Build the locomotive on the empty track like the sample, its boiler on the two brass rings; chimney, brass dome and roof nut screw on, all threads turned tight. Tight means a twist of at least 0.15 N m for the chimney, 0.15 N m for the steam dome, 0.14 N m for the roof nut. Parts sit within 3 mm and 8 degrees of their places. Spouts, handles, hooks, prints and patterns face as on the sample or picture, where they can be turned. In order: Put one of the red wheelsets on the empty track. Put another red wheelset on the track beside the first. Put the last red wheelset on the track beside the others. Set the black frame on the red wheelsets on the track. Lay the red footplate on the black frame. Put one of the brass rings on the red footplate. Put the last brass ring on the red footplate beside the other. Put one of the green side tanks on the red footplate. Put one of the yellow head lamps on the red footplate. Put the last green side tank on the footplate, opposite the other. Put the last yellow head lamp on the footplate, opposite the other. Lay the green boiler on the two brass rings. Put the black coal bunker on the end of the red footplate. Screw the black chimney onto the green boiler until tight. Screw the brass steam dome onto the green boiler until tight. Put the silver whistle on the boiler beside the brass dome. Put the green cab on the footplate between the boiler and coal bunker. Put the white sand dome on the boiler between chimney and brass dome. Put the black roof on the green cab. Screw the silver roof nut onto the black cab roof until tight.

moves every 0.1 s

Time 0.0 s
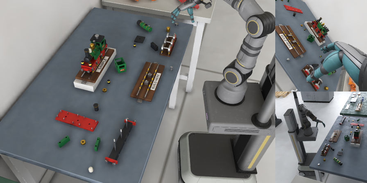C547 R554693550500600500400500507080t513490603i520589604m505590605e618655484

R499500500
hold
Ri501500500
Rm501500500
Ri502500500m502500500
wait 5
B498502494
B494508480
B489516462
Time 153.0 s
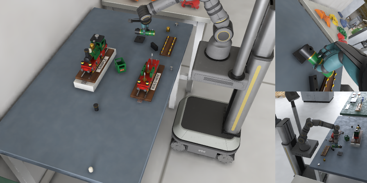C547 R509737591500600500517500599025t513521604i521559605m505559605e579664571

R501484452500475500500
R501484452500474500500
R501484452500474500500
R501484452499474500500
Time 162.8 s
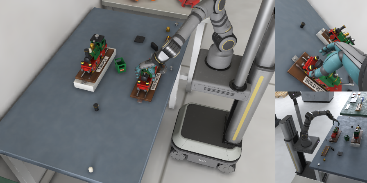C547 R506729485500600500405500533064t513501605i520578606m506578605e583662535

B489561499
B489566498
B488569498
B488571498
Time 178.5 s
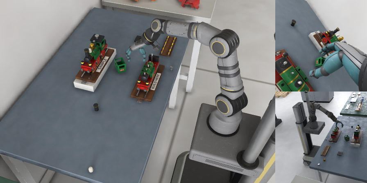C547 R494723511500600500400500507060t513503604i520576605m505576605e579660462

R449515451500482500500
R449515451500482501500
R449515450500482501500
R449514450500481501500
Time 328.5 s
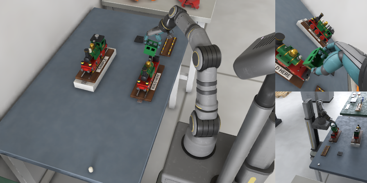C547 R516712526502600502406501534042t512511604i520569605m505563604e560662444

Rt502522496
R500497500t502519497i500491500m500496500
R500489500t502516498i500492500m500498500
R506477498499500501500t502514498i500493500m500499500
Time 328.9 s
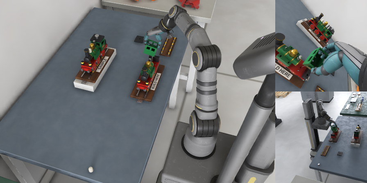C547 R516711526502600502406501534043t512511604i520569605m506563605e560662444

R515465495t502512499i499493500
R521467493499500502500t502511499i499494500
R520479494499500501500
R514491496t501513499i499493500
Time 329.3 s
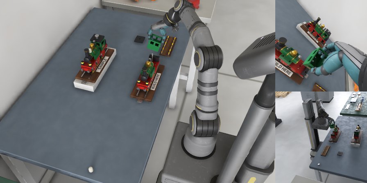C547 R522702525500600501406500534044t513510605i520569605m506564605e561661442

Ri499492500
R502500499t501514498
Rt502515498m499497500
Ri499491500
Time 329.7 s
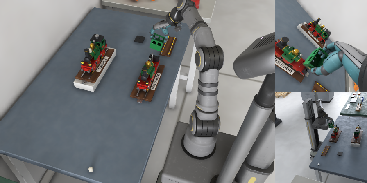C547 R523702524500600500406500534043t513510605i520569605m505564605e561661441

Ri499492499
R500498500
R502490499
R508483497
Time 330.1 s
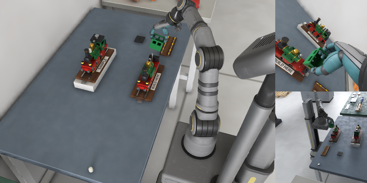C547 R524701524500600500406500534043t513510605i519569605m505564605e561661441

R525484491t501513498
R543491485
R558498480
R565501478i500493500m500498499
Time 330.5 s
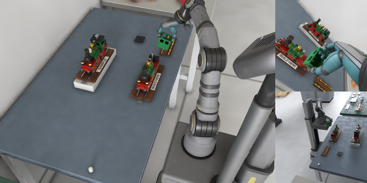C547 R535697520500600500406500534043t513510604i519569605m505564605e564659437

R566503478
R563504479
R549509483
R533512488t501514498i500492500m500497500
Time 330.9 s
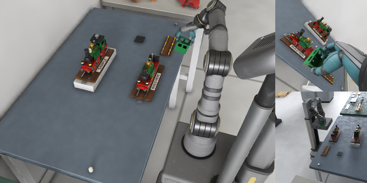C547 R555699514500600501406499534043t513510604i520569605m505564604e566657431

R517511494t501515498
Ri499491500
Rt501514498
hold
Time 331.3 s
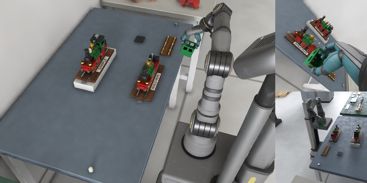C547 R559702512500600500406500534043t513510604i520569605m505564605e567657430

Ri500493499
hold
R495500501
R487501504499500499500t501513498i499493500m500498499
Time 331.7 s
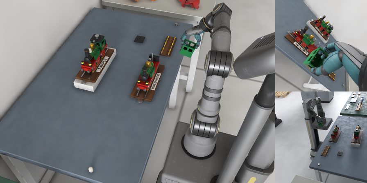C547 R559702512500600500406500534043t513510604i520569604m505564605e567657430

R476502508498500497500t501512499
R465503512497501495500
R457504515497501493500t501513499
R453504516496502492500t501515498i499492500
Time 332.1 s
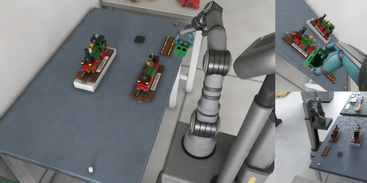C547 R552703515503600498406504534043t513510604i520569605m505563604e565658433

R451504516496502492500m500497500
R451505516496502492500e493509524
R451505516496501492500i500491500e491511527
R451505517496501492500
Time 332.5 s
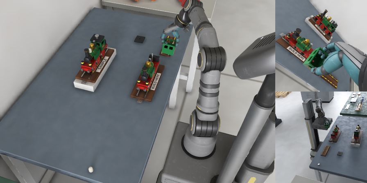C547 R535704520514599492408516535043t513511604i520569605m505564605e563660440

R451505516496501493500
R452507516496501493500t501514498i499493499
R460509513497501495500
R472513509
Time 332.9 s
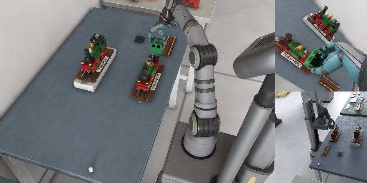C547 R522706525521597488409524535043t512511604i520569605m505563605e557666450

R485513505t502513498i500493500m500498499
Rt502512499
hold
Rt501513499i499492500
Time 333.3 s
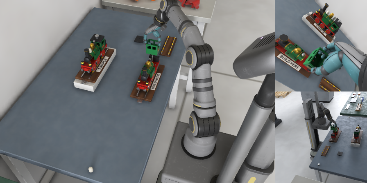C547 R517710526522597487410526535043t513511604i520569605m505564604e556667452

Rt501515498i499491500m500497500
R499499500
R499500500
R499502500
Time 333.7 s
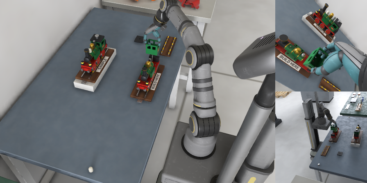C547 R517710526522597487410525535043t513511605i520569605m505563604e556667452

R500505500500500501500
R500506500
R500506500t502513499i499493500m500498500
R500505500
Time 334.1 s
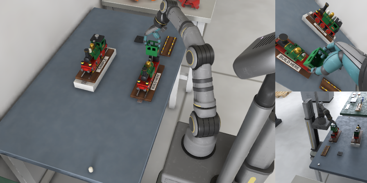C547 R517712526521597487410525535043t513510605i520569605m505564605e556667452

R500505500
R500506500
R499506500
R499505500
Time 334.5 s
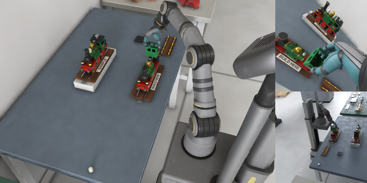C547 R517714526521597487410525535043t513510605i520569605m505564605e556667452

hold
Rt501514498i500491500m500497499
hold
hold
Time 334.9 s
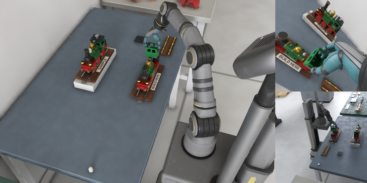C547 R517714526521597487410525535043t513510605i520569605m506563604e556667452

R500508500i499493500
R500515500
R500518500500499500500
R499515500
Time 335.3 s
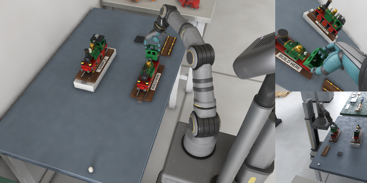C547 R517719526521597487410525535043t513510605i520569605m506563604e556667452

R499511500
R499509500
R500509500
R500511500
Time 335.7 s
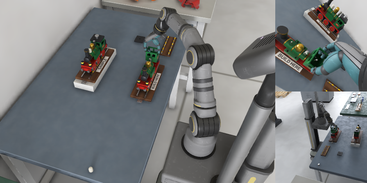C547 R517721526521597487409524535043t513510605i520569605m506563604e556667452

R500514500
R500516500
R500516500
R500514500
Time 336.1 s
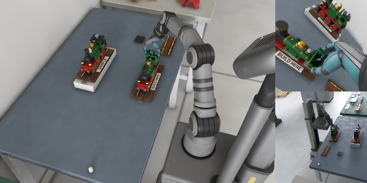C547 R517726526521597487409525535043t513510605i520569605m506563604e556667452

R499511500
R499509500
R499508500
R499508500
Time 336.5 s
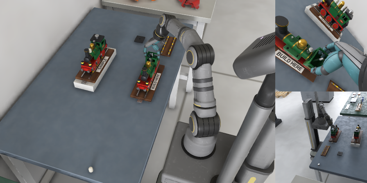C547 R517730526521597487409524535043t513510605i520569605m506563604e556668453

hold
hold
hold
hold
R500500500t501511499i500494500m500499500
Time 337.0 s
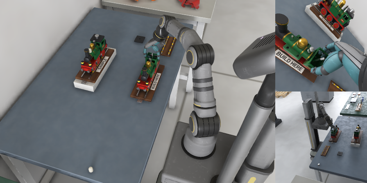C547 R517731526521597487409524535043t513510605i520569605m506563604e556668453

Rt500504500i500498500
Rt500499500i500501500m500501500
Rt500499500i500502500m500501500
Rt500499500i500503500m500502500
Rt500498500i500504500m500503500
Rt500495500i500507500m500508500
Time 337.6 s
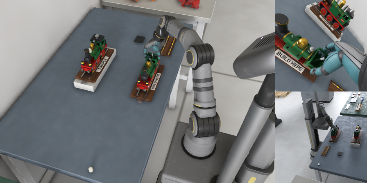C547 R517731526521597487409525535047t513508605i520570605m506566604e556668453

Rt500490499i500512500m500513500
Rt500488500i500518500m500515501
Ri500519499m500511501
Rt500496500i500517497m500510501
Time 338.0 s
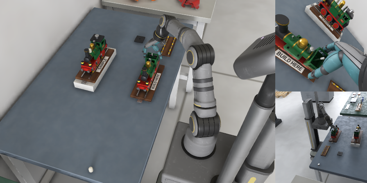C547 R517731526521597487409524535074t513495605i520587605m506578605e556668453

Ri500499500m500510500
Rm499509500
hold
R499500500m500499500
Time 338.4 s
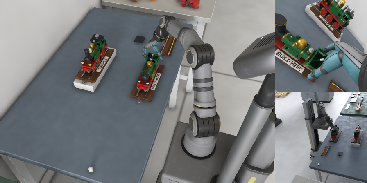C547 R517731526521597487409524535078t513495605i520584606m505587605e556668453

Rm500497500
R498499500m500496500
R498499500m500498500
R497499501
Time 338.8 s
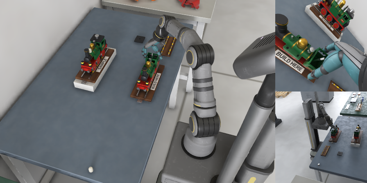C547 R517731526521597487409524535075t512495605i520582606m505584605e556668453

hold
R497499501
hold
R498497500
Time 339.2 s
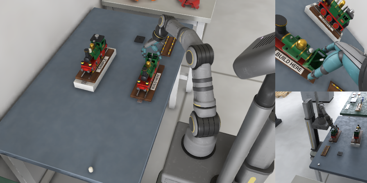C547 R516731527521597487409525535075t512495605i520582606m505584605e556668453

R499488500
R498476499
R496464494
R492460485
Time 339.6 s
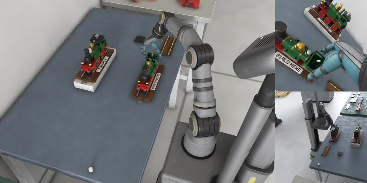C547 R516727527521597487409524535075t512495605i520582606m505584605e556667452

R485470468500498500500
R477486452500496501500
R472501440501493502500
R469509434501490503500
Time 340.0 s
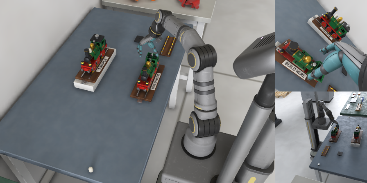C547 R511718517521597488408524533075t512495605i520582606m505584605e556662442

R469512432501488503500
R469514432501487503500
R468514432501487503500
R468514432501487503500
